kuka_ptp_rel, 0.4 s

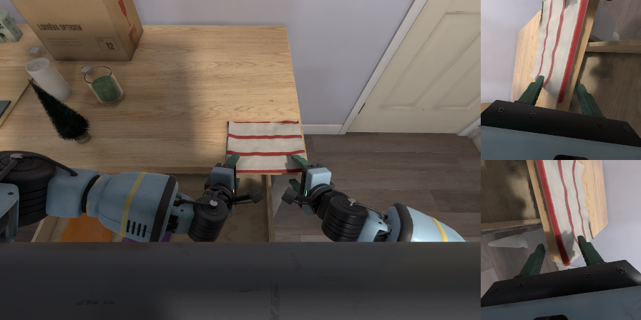R joints 46 45 -68 117 -17 -52 -9, 475 -149 776, 82 25 -52, 54 0 84, 64. L joints 82 22 -111 107 -12 -73 21, 478 13 778, 82 -25 -51, -53 -1 -85, 64. Torso joints 439. Base. Head 0 58. Camera 164 0 1335, 53 0 -85, 0 -100 0

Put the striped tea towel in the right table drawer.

R: PTP_REL {A1 -1.68, A2 -1.46, A3 0.08, A4 -3.84, A5 -2.99, A6 2.69, A7 1.58}
L: PTP_REL {A1 -2.39, A2 -0.76, A3 -0.47, A4 -3.99, A5 -2.56, A6 2.23, A7 1.47}
